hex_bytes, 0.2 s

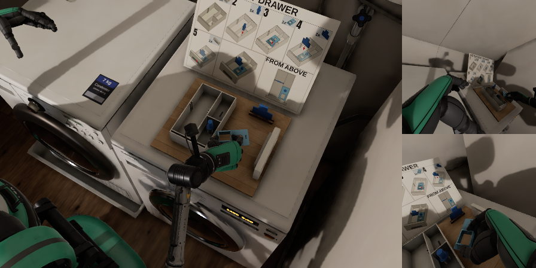R 46 883 466, -2 67 74, 100 -1 4, 19, tips 15 23 124, 16 71 125, 6 44 63, -10 42 56, -22 42 51. L -467 730 695, 71 44 -55, -66 12 -74, 96, tips 15 12 123, 21 -106 124, 4 -106 125, -13 -107 122, -28 -104 102. Base. Camera 978, -2 88 48, 100 2 0

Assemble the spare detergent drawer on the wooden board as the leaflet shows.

88678A7D29D17F765AF41800800800800800800800800800800800800800800800800800800800800800000800800800800800800800800800800800800800800800800800800
